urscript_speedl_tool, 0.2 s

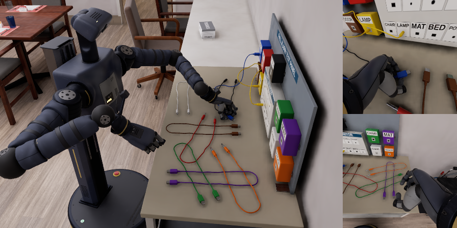R -94 717 856, 21 87 45, 90 0 -43, 14, tips 18 26 107, 18 67 108, 6 43 75, -10 40 67, -21 39 59. L 265 943 1299, 27 86 -43, -85 0 -53, 14, tips 17 -26 107, 17 -68 108, 6 -43 74, -10 -40 66, -21 -39 59. Base. Camera 941, -2 57 82, 100 4 0

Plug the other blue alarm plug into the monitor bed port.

speedl(in_tool([0.000, 0.000, 0.000, 0.00, 0.00, 0.00]), a=5) # right
rq_move(216) # right
set_thumb([0.000, 0.000, 0.000]) # right
set_index([0.000, 0.000, 0.000]) # right
set_middle([0.000, 0.000, 0.000]) # right
set_ring([0.000, 0.000, 0.000]) # right
set_little([0.000, 0.000, 0.000]) # right
speedl(in_tool([0.000, 0.001, 0.004, 0.00, 0.00, 0.00]), a=5) # left
rq_move(227) # left
set_thumb([0.005, -0.021, -0.001]) # left
set_index([0.008, 0.019, -0.001]) # left
set_middle([0.000, 0.000, 0.000]) # left
set_ring([0.000, 0.000, 0.000]) # left
set_little([0.000, 0.000, 0.000]) # left
set_base([0.000, 0.000, 0.00])
